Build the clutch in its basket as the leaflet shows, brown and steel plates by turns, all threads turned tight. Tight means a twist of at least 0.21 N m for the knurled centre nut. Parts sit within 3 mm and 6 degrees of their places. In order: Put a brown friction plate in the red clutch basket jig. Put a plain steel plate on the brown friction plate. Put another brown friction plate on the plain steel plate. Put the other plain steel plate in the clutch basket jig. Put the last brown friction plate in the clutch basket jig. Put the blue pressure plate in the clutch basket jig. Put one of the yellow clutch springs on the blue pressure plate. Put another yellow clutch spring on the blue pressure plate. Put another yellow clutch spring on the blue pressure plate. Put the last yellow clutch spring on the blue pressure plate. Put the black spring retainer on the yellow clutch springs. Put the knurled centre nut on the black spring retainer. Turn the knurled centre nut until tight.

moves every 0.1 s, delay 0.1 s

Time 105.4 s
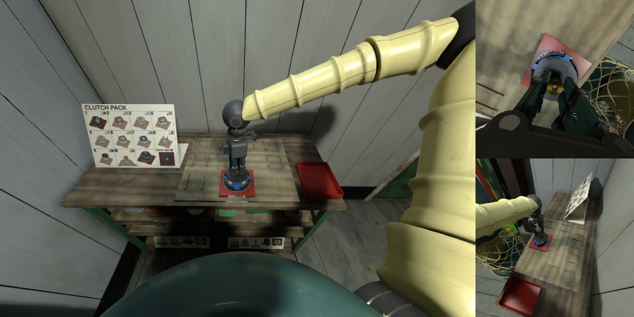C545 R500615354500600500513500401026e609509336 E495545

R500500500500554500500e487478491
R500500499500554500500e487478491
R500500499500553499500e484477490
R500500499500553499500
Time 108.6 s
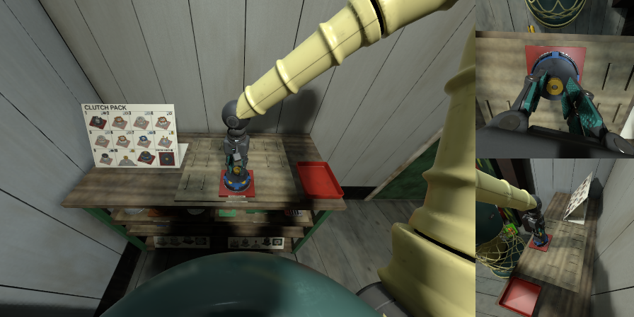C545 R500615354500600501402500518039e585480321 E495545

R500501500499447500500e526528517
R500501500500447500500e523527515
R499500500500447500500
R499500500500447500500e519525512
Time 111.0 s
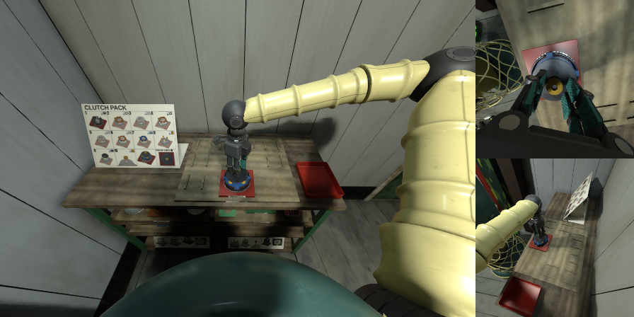C545 R500615354501600500548499587039e616529343 E495545

hold
R500500500500501500480
R500500500500505500500
R500500500500511500500
R500500500500527500500e499494498
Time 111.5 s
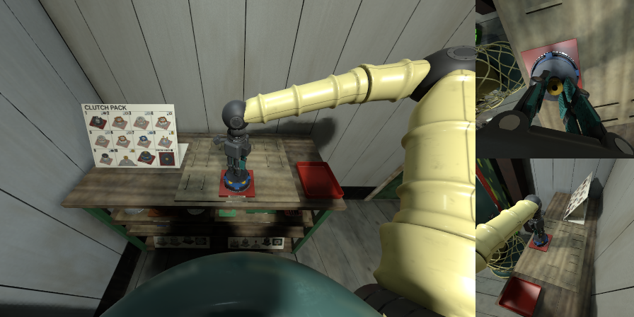C545 R500616354500600501553499585027e616529343 E495545

R500500500500543500500
R500500500500551500500e496488497
R500500500500552500500
R500500500500552500500e495486496
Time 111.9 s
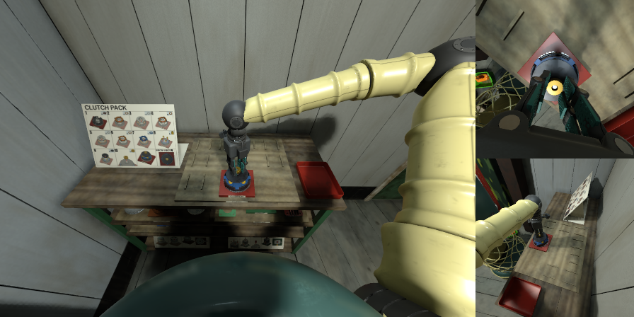C545 R500616354500600500593500537027e615525342 E495545

R500500500500552500500
R500500500500551500500e494485495
R500500500500551500500
R500500500500552500500e493483494
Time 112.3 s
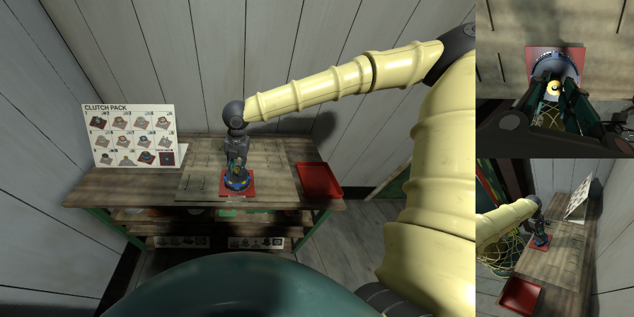C545 R500616354500600500593500462027e613519340 E495545

R500500500500553499500e492484495
R500500500500554499500
R500500500500554500500e490480493
R500500500500554499500e490481493
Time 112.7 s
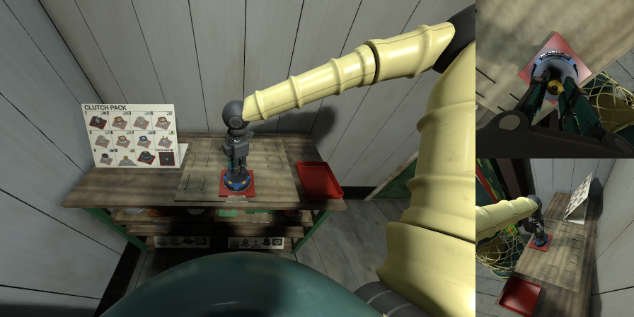C545 R500616354500600500538500407027e609511337 E495545

R500500500500554499500
R500500500500554500500e487478491
R500500500500555500500e486478491
R500500500500555499500e483477490
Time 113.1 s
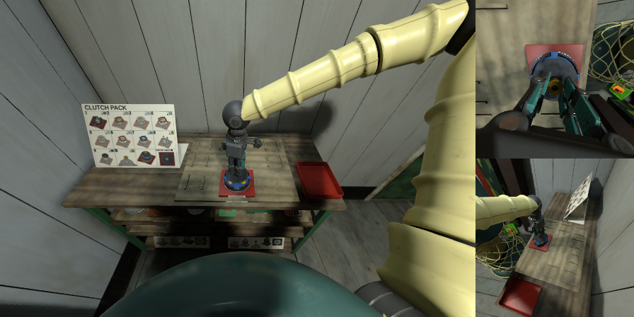C545 R500616354500600500459500409027e605502334 E495545

R500500500500554499500
R500500500500554499500e479474487
R500500499500554499500
R500500499501554499500e475473485
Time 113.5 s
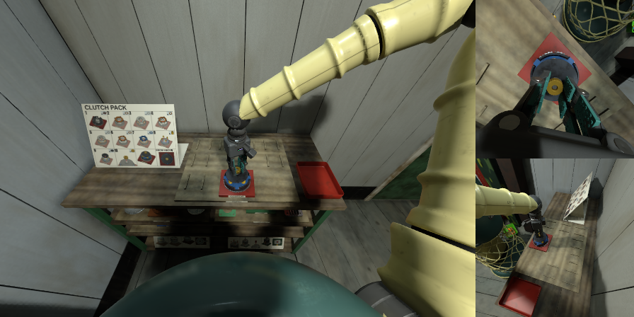C545 R500616354500600500405500467027e597492329 E495545

R500500500501554499500
R500500500500554499500e469472482
R500500500500554499500
R500500500500554499500e463473480
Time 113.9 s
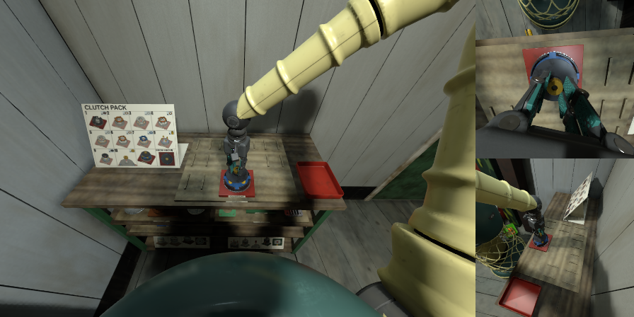C545 R500616354500600500411500546027e586480322 E495545

R500500500500555499500
R500500500500555499500e458475477
R500500500501554499500e457478477
R500500500501549499500
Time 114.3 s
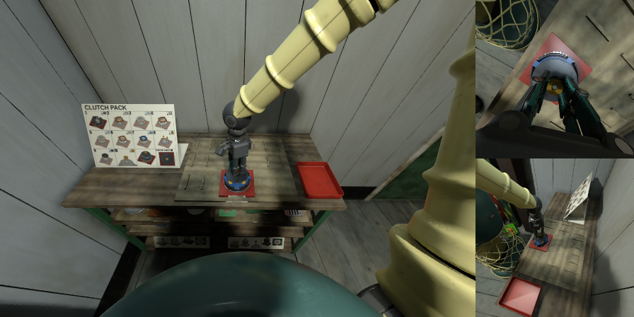C545 R500616354500600500472500596027e570469313 E495545

R500500500500540499500e465486482
R500500500500530499500
R500500500500520499500e471491486
R500500500500512499500
